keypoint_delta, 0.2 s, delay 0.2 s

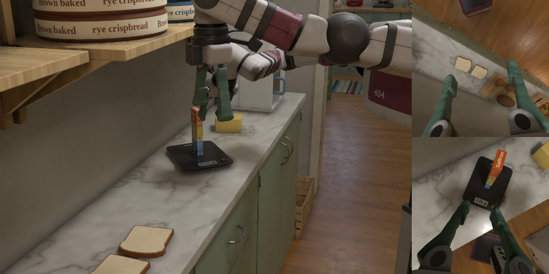R 8 432 1382, -29 87 40, 87 7 48, 42. L 7 263 888, 0 100 0, 41 0 -91, 100. Camera 1505, -1 34 94, 100 2 0

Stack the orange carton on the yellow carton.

R504503491500503492499505492 L499500500
